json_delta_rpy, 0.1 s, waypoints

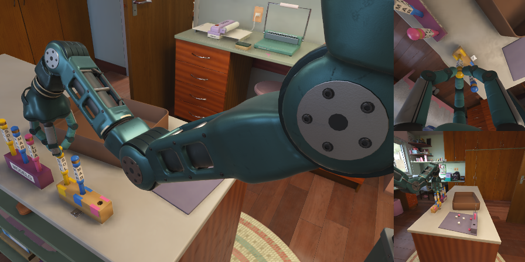R 609 -201 172, 1 0 -100, -99 -10 -1, 13, tips 0 -14 152, 13 8 153, -13 7 152. Base. Camera 158 244 614, 20 -80 -56, -96 -28 6

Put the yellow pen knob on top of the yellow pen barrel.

{"arm": {"position": {"x": 0.0, "y": 0.4, "z": -0.4}, "rotation": {"roll": -0.2, "pitch": -0.1, "yaw": -13.0}, "grip": 0.00, "thumb": {"thumb_x": 0.0, "thumb_y": 8.6, "thumb_z": -3.9}, "index": {"index_x": -10.8, "index_y": -6.9, "index_z": -6.0}, "middle": {"middle_x": 11.2, "middle_y": -6.5, "middle_z": -6.0}}}
